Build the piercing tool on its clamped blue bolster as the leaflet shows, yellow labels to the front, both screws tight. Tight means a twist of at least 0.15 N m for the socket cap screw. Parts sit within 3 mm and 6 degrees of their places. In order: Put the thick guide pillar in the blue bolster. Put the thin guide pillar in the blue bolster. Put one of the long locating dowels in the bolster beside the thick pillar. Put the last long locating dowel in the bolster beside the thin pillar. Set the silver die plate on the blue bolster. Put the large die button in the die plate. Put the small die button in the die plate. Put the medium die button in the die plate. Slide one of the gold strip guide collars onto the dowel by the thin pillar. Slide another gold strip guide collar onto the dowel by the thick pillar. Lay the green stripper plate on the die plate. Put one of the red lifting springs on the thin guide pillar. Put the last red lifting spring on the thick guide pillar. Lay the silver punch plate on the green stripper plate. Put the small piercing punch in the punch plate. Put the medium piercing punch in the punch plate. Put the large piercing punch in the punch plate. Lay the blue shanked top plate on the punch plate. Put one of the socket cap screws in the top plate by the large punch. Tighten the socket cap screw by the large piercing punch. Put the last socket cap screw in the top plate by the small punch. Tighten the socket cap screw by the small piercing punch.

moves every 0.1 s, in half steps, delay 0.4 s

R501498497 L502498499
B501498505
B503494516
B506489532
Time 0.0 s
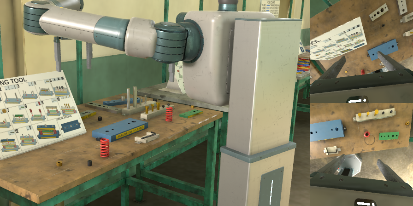C514 R534592709500600500579500562128e612535741 L417577670500600500578500562128e407519586

B510484546
B513479557
B514476565
R503500501 B515476570
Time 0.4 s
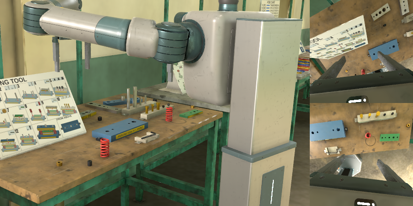C514 R531592709500600500577500564128e609535743 L415577667500600500576500565128e407519584

B515476569
B514477565
B512480557
B510485546
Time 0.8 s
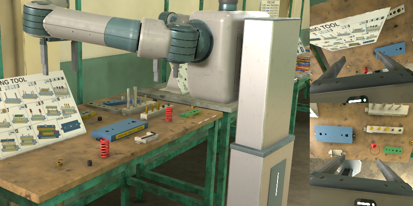C514 R512592711500600500564500577128e585535757 L405577649500600500563500577128e412520567

B507490531
L503498496 B503495515
hold
hold
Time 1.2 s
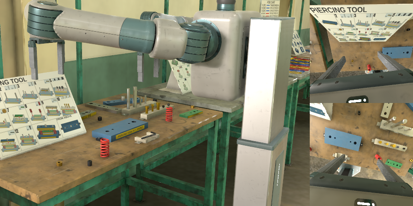C514 R492592709500600500548500587128e555535768 L399577628500600500548500588128e422519548

hold
hold
hold
R498502510500504500460
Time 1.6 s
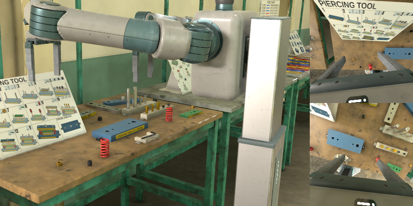C514 R488592708500600500545500589128e545535770 L399577623500600500544500590128e425519542

R499504523500510500460
R494510550500522500460
R489516575500534500500
R484522599500546500500
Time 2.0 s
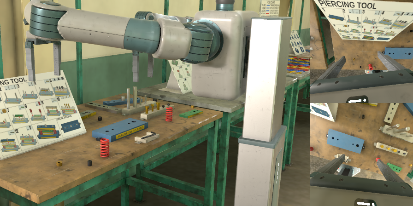C514 R488592708500600500545500589128e545535770 L399577623500600500544500590128e425520542

R480526614501552502500
R479528624501554502460
R478530626503556501460
R478530626503556501462
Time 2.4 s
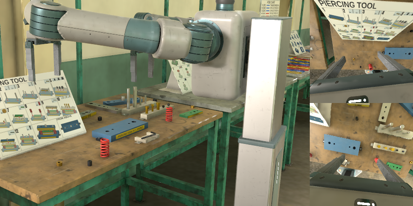C514 R487594716501600499556500583128e549536771 L399577623500600500544500590128e425519542

R478530626503556501500
R478530626503558501500e518504504
R478530626501558502500
R478528622501556502500
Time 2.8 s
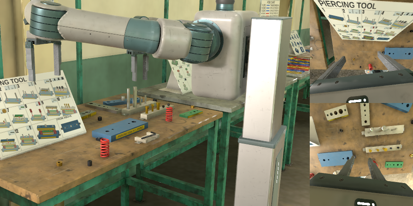C514 R483599736500600499578500563046e558539774 L399577623500600500544500590128e425519542

R478524615501552502500
R484522596503542501500
R487516574503534501500
R492510549503522501500
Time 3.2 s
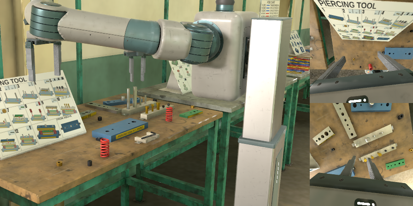C514 R479604756500600499594500535046e562540774 L399577623500600500544500590128e425520543

R495504530503514501500
hold
hold
hold
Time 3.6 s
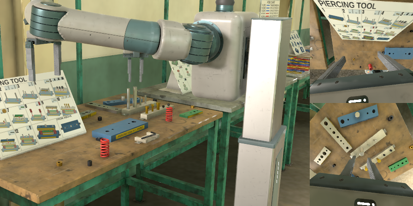C514 R476608771500600499599500512046e562541774 L399577623500600500544500590128e425520543

hold
R501498497
hold
hold
hold
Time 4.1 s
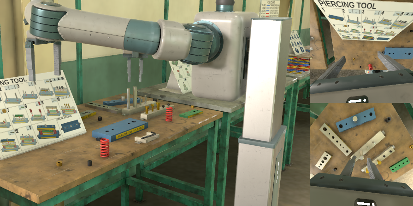C514 R476608774500600500600500508046e561542774 L399577623500600500544500590128e425520543

hold
R503496496
hold
R503496496
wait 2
R503508496
R503522496
R504540495
R504556495
R503570496
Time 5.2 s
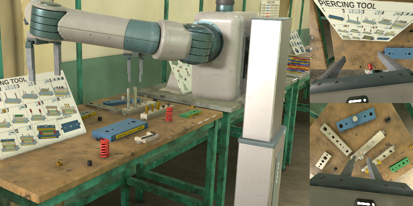C514 R476608774500600500600500508046e561542774 L399577623500600500544500590128e425520543

R503574496
R501568497
R501554497
R501536497
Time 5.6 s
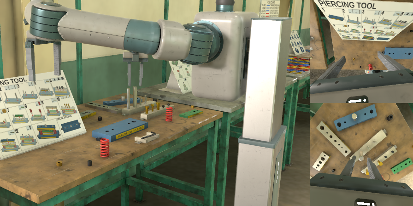C514 R476615773500600500600500508046e562544774 L399577623500600500544500590128e425520543

R501522497
hold
hold
hold
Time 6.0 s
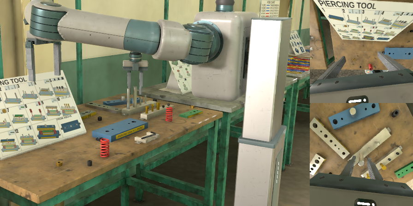C514 R476626773500600500600500508046e561549774 L399577623500600500544500590128e425520543

hold
R502498499498500501460
R502498499498500501460
R502498499500500500466
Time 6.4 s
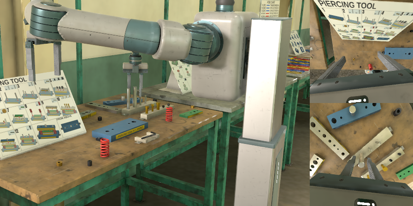C514 R476628773500600500600500508046e561550773 L399577623500600500544500590128e425520543

hold
R501496497
R501484497
R502468499
R502444499
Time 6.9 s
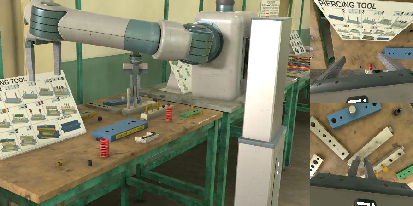C514 R476628773500600500600500508020e561550773 L399577623500600500544500590128e425520543

R504424495
R509402482500502500500
R516390462500504500500
R528402427500508500500e512458505
